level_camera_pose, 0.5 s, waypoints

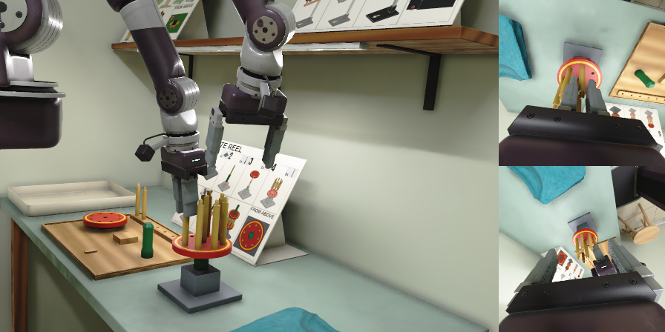R -6 122 801, -14 94 31, -92 -1 -39, 94. L -106 250 927, 11 99 10, -61 -1 79, 20. Base. Camera 1225, 1 17 99, 100 -7 0
R499531450486594531408499461094 L473563482511599510439499579020 B500500500

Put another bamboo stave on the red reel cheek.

L472546487511599510439499579020
